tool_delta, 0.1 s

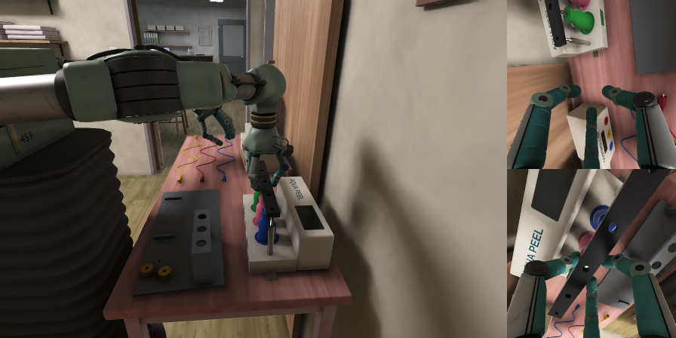R 27 315 605, 1 100 0, -100 1 -8, 37, tips 0 -29 146, 21 13 146, -22 13 146. L -86 274 847, 55 82 -17, -79 44 -42, 38, tips 0 27 146, 23 -13 147, -23 -13 147. Base. Camera 475, 1 42 91, 100 -2 0

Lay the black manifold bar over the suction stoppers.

R501500508501500500485t500506498i499495499m501497499 L500500500500500500499t500500500i499500500m500500500
